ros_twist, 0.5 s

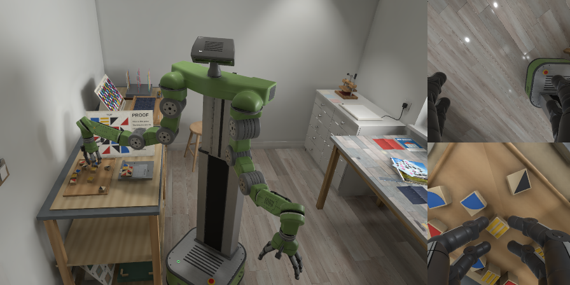R 268 -655 78, -2 1 -100, 14 99 1, 22, tips 18 -19 147, 18 19 147, -18 19 147, -18 -19 147. L 347 531 141, 0 0 -100, 0 -100 0, 126, tips 18 74 147, 18 -74 147, -18 -74 147, -18 74 147. Base. Camera 1140 673 1094, -74 -44 -50, -53 84 5

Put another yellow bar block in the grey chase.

right_twist: {linear: {x: 0.011, y: -0.008, z: 0.001}, angular: {x: -0.01, y: -0.02, z: 0.00}}
right_gripper: {position: 0.022}
right_thumb: {thumb_x: 0.000, thumb_y: 0.000, thumb_z: 0.000}
right_index: {index_x: 0.000, index_y: 0.000, index_z: 0.000}
right_middle: {middle_x: 0.000, middle_y: 0.000, middle_z: 0.000}
right_ring: {ring_x: 0.000, ring_y: 0.000, ring_z: 0.000}
left_twist: {linear: {x: -0.001, y: 0.000, z: 0.000}, angular: {x: 0.00, y: 0.00, z: 0.00}}
left_gripper: {position: 0.126}
left_thumb: {thumb_x: 0.000, thumb_y: 0.000, thumb_z: 0.000}
left_index: {index_x: 0.000, index_y: 0.000, index_z: 0.000}
left_middle: {middle_x: 0.000, middle_y: 0.000, middle_z: 0.000}
left_ring: {ring_x: 0.000, ring_y: 0.000, ring_z: 0.000}
cmd_vel: {linear: {x: 0.000, y: 0.000}, angular: {z: 0.000}}
